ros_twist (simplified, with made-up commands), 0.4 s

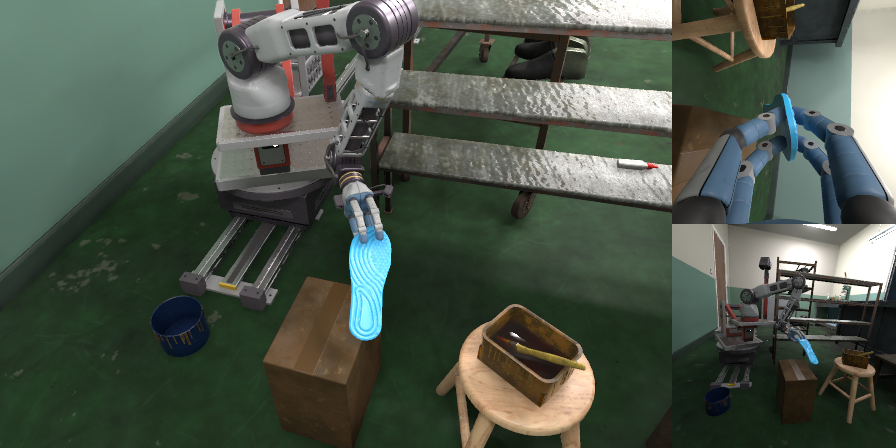R 740 218 452, 97 11 -23, 22 4 97, 1, tips 19 -4 146, 18 13 148, -18 14 149, -18 -4 146. Base. Camera 1564 101 1228, -75 4 -66, 11 99 -7

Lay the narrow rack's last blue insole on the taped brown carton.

twist: {linear: {x: -0.017, y: -0.062, z: -0.007}, angular: {x: 0.01, y: 0.02, z: -0.65}}
gripper: {position: 0.000}
thumb: {thumb_x: 0.000, thumb_y: 0.000, thumb_z: 0.000}
index: {index_x: 0.000, index_y: 0.000, index_z: 0.000}
middle: {middle_x: 0.000, middle_y: 0.000, middle_z: 0.000}
ring: {ring_x: 0.000, ring_y: 0.000, ring_z: 0.000}
cmd_vel: {linear: {x: 0.000, y: 0.000}, angular: {z: 0.000}}
